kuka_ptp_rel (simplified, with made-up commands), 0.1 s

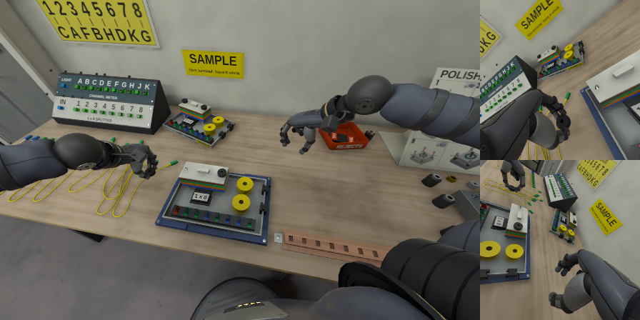R joints 126 81 -119 127 88 -56 17, 449 -280 975, 0 0 -100, 87 50 0, 40, tips 14 19 124, 24 74 125, 6 74 125, -10 40 66, -21 39 60. L joints 106 53 -115 117 61 -51 59, 531 177 901, 1 0 -100, -95 31 -1, 22, tips 15 -28 124, 24 -66 125, 7 -65 125, -10 -43 56, -22 -42 51. Torso joints 621. Base. Head -15 48. Camera 126 -20 1331, 65 -17 -74, -26 -97 0

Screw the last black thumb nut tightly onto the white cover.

L: PTP_REL {A1 -0.05, A2 -2.71, A3 1.18, A4 0.30, A5 -0.92, A6 -4.05, A7 6.30}
L: GRIP(7.5)
